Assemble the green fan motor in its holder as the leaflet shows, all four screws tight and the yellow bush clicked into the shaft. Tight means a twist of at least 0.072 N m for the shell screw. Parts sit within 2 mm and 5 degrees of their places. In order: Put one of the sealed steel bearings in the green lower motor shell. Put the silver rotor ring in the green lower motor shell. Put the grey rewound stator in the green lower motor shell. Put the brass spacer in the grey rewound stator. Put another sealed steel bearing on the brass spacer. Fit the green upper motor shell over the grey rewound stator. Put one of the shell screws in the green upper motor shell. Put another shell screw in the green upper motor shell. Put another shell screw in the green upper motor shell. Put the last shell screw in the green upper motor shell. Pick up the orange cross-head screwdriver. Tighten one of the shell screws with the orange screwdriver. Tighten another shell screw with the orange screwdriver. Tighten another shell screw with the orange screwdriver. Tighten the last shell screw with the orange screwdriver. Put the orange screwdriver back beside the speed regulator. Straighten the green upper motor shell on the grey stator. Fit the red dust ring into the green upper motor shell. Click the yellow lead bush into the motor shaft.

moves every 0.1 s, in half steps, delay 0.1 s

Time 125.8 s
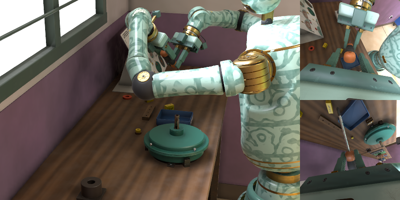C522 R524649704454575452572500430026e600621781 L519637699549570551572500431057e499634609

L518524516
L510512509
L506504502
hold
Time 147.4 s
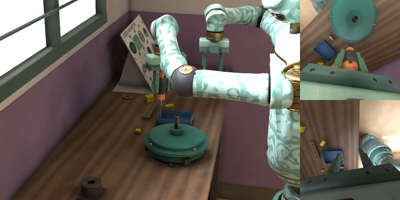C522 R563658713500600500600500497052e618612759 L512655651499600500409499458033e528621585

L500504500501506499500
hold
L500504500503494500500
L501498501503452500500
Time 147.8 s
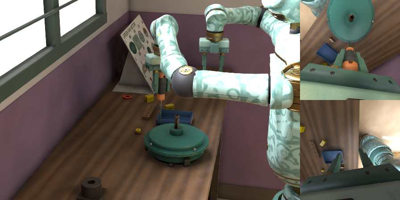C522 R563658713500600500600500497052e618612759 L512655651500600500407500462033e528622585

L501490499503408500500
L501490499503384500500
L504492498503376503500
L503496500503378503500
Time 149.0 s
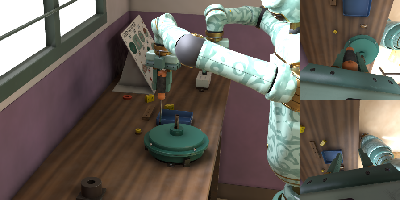C522 R563658713500600500600500497052e618612759 L513654652500600500596500471033e530597582

L500498500501376501500
L500498500501378501500e522458509
L499496499504380501500e515468510
L497496500504380501500e506488502
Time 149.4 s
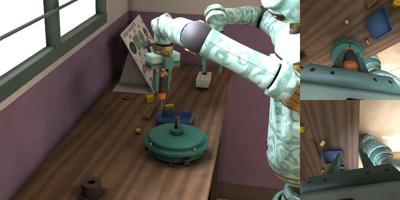C522 R563658713500600500600500497052e618612759 L513654652500600500582500558033e534589584

L499498499501378501500e503498500
L499502499501378501500e501500499
L499502499503380503500e500498503
L500504497503392503500e500498500
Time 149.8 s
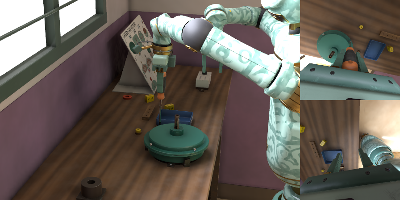C522 R563658713500600500600500497052e618613759 L512654652500600500506500600033e535587585

L500510497501410501500e499504501
L500508497501440501500e494510498
hold
L500506500500530500500
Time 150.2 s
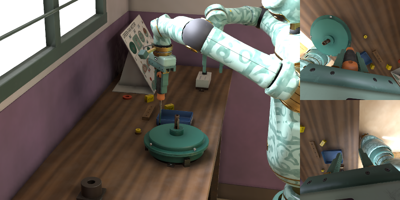C522 R563658713500600500600500497052e618613759 L512655652500600500452500588033e535588584

L501504501499578499500
L501504501499608499500
L501504501499620499500
L504504501497626497500
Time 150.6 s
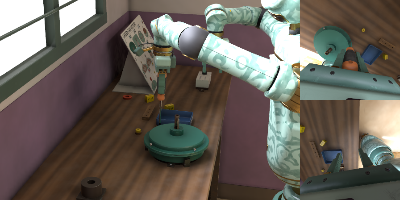C522 R563658713500600500600500497052e618613759 L512655652500600500507500600033e532592583

L504506501497626497500
L504506501498624496500
L504506498498626496500
L504506498498624496500
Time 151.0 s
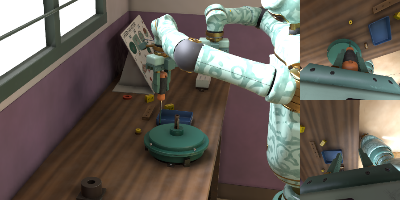C522 R563658713500600500600500497052e618613759 L512655652499600500583501556033e529601582

L504506498497624497500
L504506498496626496500
L504506498496626496500
L503506497497626497500
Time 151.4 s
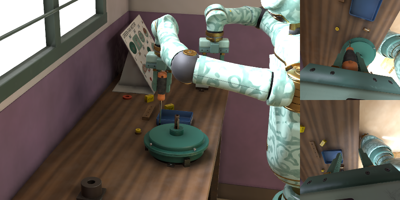C522 R563658713500600500600500497052e618613759 L513655652499600500595501470033e528610582

L504506496498626496500
L503506497497624495500
L503504497496624496500
L501504499497626497500
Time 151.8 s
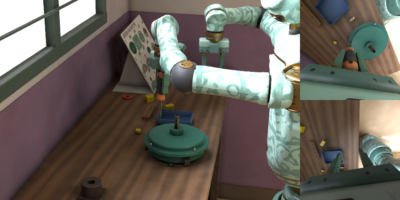C522 R563658713500600500600500497052e618613759 L513655652500600500537500407033e527618583

L500506497497626497500e503520505
L500504497497626497500e501506499
L499506499497626497500e501504496
L499504499497626497500e500506500
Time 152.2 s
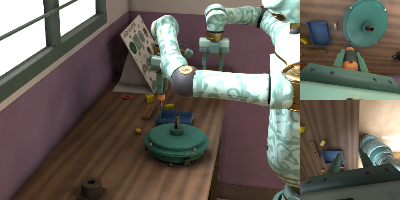C522 R563658713500600500600500497052e618612759 L513655651499600500449500414033e528621585

L499506499497616497500e500506500
L500506500499576499500
hold
hold
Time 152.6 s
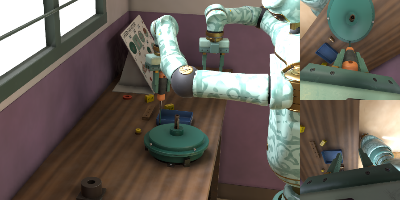C522 R563658713500600500600500497052e618612759 L512655651499600499407499462033e528622585

L500504500501502499500
L500504500501494499500
L501498499503452500500
L501492499504406501500
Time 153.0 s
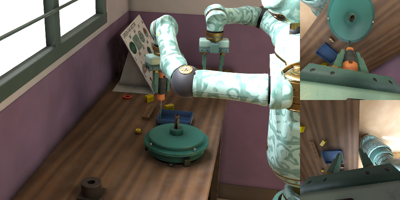C522 R563658713500600500600500497052e618613759 L512655651500600499409500458033e528622585

L503490497504384501500
L504492498501378501500
L503496500501378501500
L501496501501378501500
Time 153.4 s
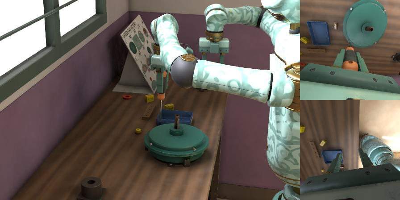C522 R563658713500600500600500497052e618612759 L513654651500600500472500404033e527613582

L501496499504378501500
L501498499504376501500
L501498501503380500500
L500498503501378501500
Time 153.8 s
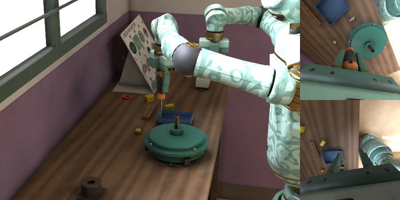C522 R563658713500600500600500497052e618612759 L513654651500600500557500418033e528604581

L501498501501378501500
L501498501501376501500
L500496500504378501500
L499496501503378503500
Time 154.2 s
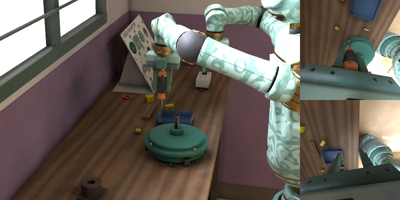C522 R563658713500600500600500497052e618612759 L513654652500600500600500494033e531595582

L499498499501378501500e523454513
L497498500503378500500e516470512
L497496500503376503500e507488501
L499500499503376503500e499502499
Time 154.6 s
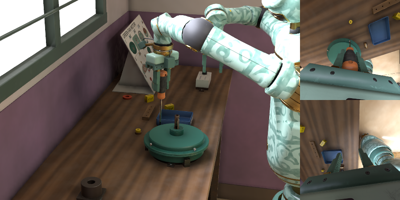C522 R563658713500600500600500497052e618612759 L512654652500600500567500574033e535587584

L499500499503378503500e499502499
L500502497504380501500e497502500
L499506499503392500500e500500503
L500510497503408500500e496506502
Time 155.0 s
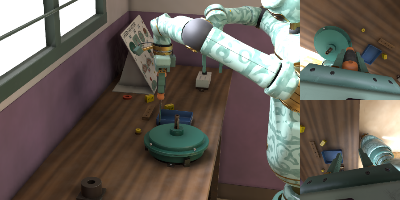C522 R563658713500600500600500497052e618612759 L512654652500600500486500599033e535587584

L501508499501440501500e496508496
L501506499501478501500
L500506500500532500500
L501504501499578499500
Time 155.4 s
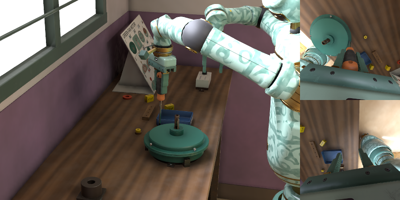C522 R563658713500600500600500497052e618612759 L512655652500600500454500589033e534588584

L501504501499606499500
L503504503499620499500
L504504501497624497500
L504506501497626497500
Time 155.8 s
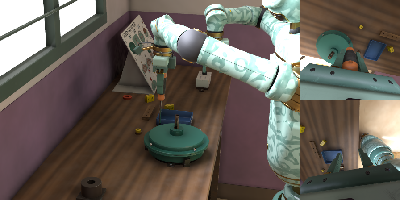C522 R563658713500600500600500497052e618612759 L512655652499600500529500596033e531594583

L504506498498626496500
L504506498498628496500
L504506498498624496500
L504506498497624497500
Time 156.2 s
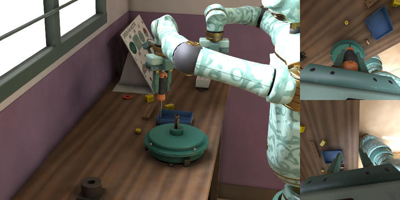C522 R563658713500600500600500497052e618612759 L512655652499600500593501536033e529603582

L505506497497624497500
L505506497496626496500
L503506497496626496500
L503506497496626496500
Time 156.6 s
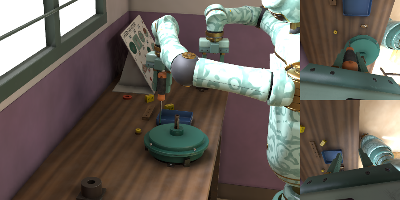C522 R563658713500600500600500497052e618612759 L513655652499600500587501450033e527611582

L501504496496626496500
L501504496497624497500
L501504496497624497500
L500504497497624497500e502520504
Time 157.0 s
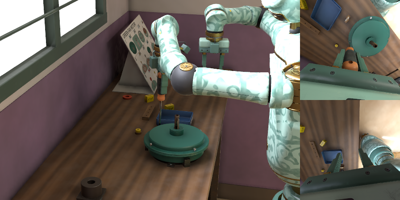C522 R563658713500600500600500497052e618612759 L513655652499600500515500401033e528619584

L500504497497626497500e500508503
L499504499497626497500e500506500
L499504499497626497500e500504503
L497506500497616497500e500506503
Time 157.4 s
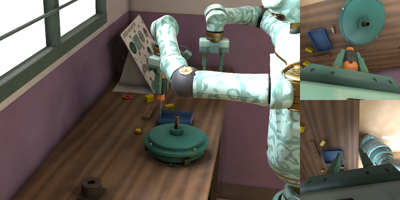C522 R563658713500600500600500497052e618612759 L512655651500600500432500427033e528622584

L500506500499574499500
L500504500500530500500
hold
hold
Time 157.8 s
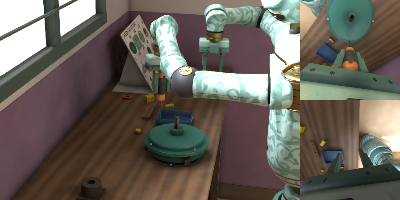C522 R563658713500600500600500497052e618613759 L512655651500600500407500463033e528622585

L501498499501452501500
L501490499501402501500
L501490499503380500500
L503492497503378503500
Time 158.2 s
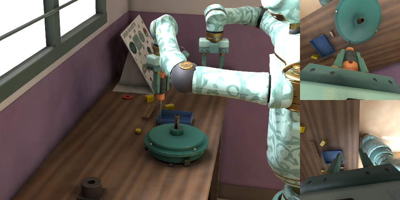C522 R563658713500600500600500497052e618613759 L512654651500600500433500426033e527618584

L503496497503378503500
L501498499501378501500
L501498501503378500500
L503496503504376501500
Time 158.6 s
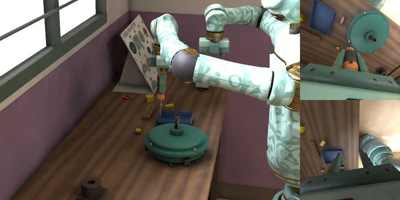C522 R563658713500600500600500497052e618613759 L513654651500600499516499401033e528608582

L503496500503376503500
L501498501501378501500
L501498501503378500500
L499498501504378501500
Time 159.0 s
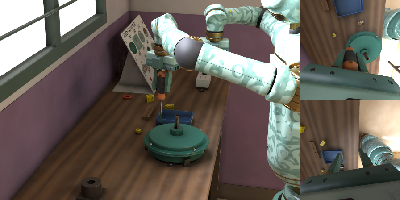C522 R563658713500600500600500497052e618612759 L513654652500600500587500451033e529600582

L500498500503378503500
L500498500501378501500
L500496500503378500500
L499496501503378500500
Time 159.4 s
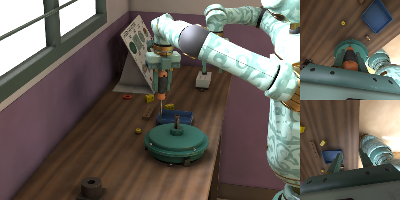C522 R563658713500600500600500497052e618613759 L513654652500600500592500538033e533591583

L499498499503378503500e510480506
L499498499503378503500e501496501
L499500499504378501500e500498500
L499504499503382500500e500500506
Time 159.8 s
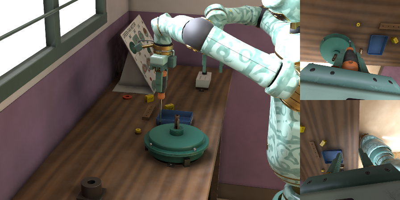C522 R563658713500600500600500497052e618612759 L512654652500600500528500596033e535587584

L499506499501392501500e499504501
L500510497501408501500
L500506497501440501500
hold
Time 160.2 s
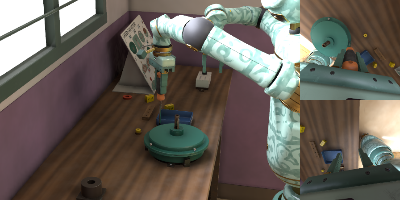C522 R563658713500600500600500497052e618613759 L512655652500600500456500590033e535587585

L500506500499532501500
L501504501499578499500
L501504501499608499500
L503504500499620499500
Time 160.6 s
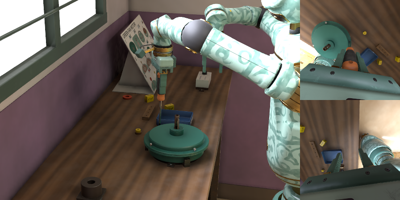C522 R563658713500600500600500497052e618613759 L512655652500600500486500599033e534588584

L503504500497624497500
L503504500497626497500
L503504500497626497500
L504504498497626497500
